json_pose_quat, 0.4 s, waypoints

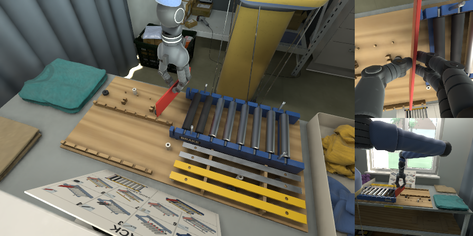R 611 -360 165, 2 4 -100, 30 95 4, 0, tips 0 -12 176, 15 10 178, -15 10 178. Base. Camera 1105 -225 653, -57 -14 -81, -24 97 0
{"arm": {"position": [0.611, -0.360, 0.165], "rotation": [0.008, 0.150, 0.988, 0.020], "gripper": 0.000, "thumb": [0.000, -0.012, 0.176], "index": [0.015, 0.010, 0.178], "middle": [-0.015, 0.010, 0.178]}, "base": [0.000, 0.000, 0.000]}

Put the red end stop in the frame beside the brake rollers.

{"arm": {"position": [0.633, -0.321, 0.158], "rotation": [0.004, 0.046, 0.999, 0.021], "thumb": [0.000, 0.008, 0.165], "index": [0.015, -0.007, 0.171], "middle": [-0.015, -0.006, 0.170]}}
